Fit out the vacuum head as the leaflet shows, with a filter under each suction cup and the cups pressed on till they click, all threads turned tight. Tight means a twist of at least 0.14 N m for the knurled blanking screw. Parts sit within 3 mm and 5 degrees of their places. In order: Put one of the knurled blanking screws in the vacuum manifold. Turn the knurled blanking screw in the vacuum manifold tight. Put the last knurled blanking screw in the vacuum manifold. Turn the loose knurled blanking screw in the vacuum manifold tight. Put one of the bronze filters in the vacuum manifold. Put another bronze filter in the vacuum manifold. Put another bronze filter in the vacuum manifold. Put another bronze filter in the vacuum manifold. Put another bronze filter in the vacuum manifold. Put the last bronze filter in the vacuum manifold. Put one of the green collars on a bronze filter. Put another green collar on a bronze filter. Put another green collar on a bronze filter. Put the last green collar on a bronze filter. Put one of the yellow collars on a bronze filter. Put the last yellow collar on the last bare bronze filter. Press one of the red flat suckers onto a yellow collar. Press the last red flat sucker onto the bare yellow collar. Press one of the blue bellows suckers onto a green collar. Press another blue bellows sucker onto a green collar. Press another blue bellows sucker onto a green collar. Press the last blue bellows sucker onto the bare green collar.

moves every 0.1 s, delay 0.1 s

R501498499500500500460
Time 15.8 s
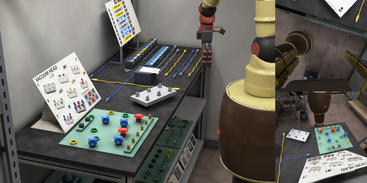C523 R588689775500600500503500600132e611543707

R495500497500499500460
R486502494500498500460
R472506489500497500500
R459509485500496500500
R450512482500495501460
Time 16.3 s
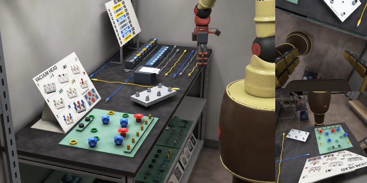C523 R580691772501600500500500600126e608544707

R447512482500494501460
R447512482500494501460
R447512481500494501460
R448512481500494501460
R447511481500494502460
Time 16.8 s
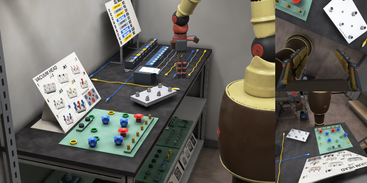C523 R552698763502600500490501599082e594549707

R447511481500494502462
R446512482500495502500
R446512482500495501500
R446512482500494501500
R446512481500494501500
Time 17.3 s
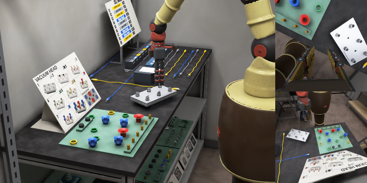C523 R522706754502600500479501598039e574559705

R447512481500494502500
R447511481500494502500
R447511482500494502500
R446511482500494501500
R446512482500494501500
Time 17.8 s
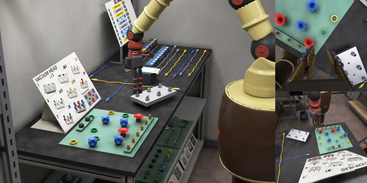C523 R497712745501600500470501595039e561568703

R446512481500495501500
R447512481500495502500
R447512482500494502500
R447511482500494501500
R447512482500494501500
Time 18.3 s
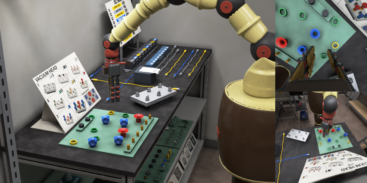C523 R469719736501600500461501592039e545583699

R447513482500494502500
R451515483501495502500
R457515485501495502500
R470516489
R484514494500498501500
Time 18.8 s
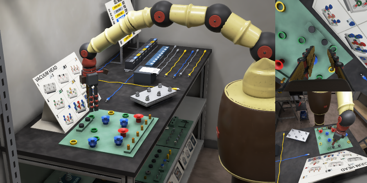C523 R443728728501600500452500588039e530609693

R495509498
R500502499
hold
hold
hold
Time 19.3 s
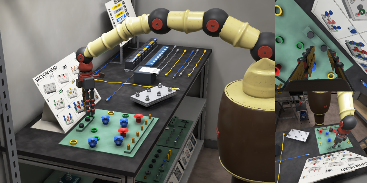C523 R441731727500600500451500587039e529612693

hold
hold
R502497499
hold
hold
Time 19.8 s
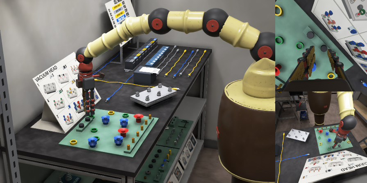C523 R441731727500600500451500587039e529612693

R502497498
hold
R501498499
R500500502
R499502505
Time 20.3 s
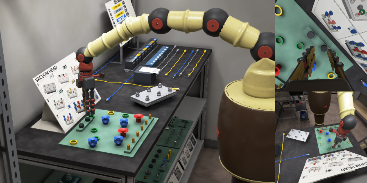C523 R441731728500600500451500587039e528613693

R499507505
R499511504
R500513501
R501514500
R502513498
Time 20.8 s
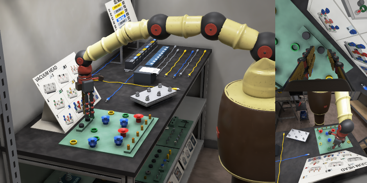C523 R440738730501600500451500587039e528620695

R502511499500500501461
R502508499
R502505499
hold
hold
